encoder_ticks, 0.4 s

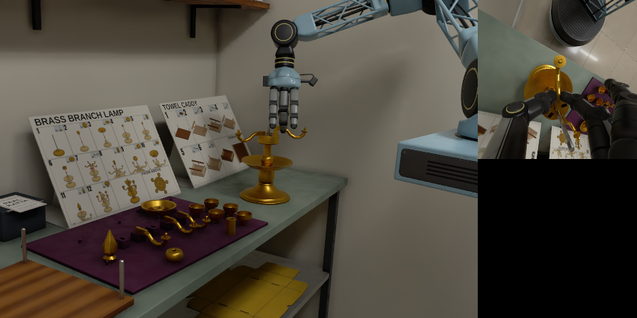R joints 52 58 71 101 -45 72 -95, 671 -33 231, -19 17 -97, -59 77 25, 2, tips 0 -12 175, 30 94 176, 0 13 178, -30 95 176. Torso joints 559. Camera -275 1194 476, 66 -72 -23, -73 -68 5
2644,2712,2861,3201,1535,2865,966,2,0,-12,175,30,94,176,0,13,178,-30,95,176,559

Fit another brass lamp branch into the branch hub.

2566,2674,2814,3192,1498,2910,1040,0,0,7,164,30,95,176,0,-19,160,-30,94,176,557
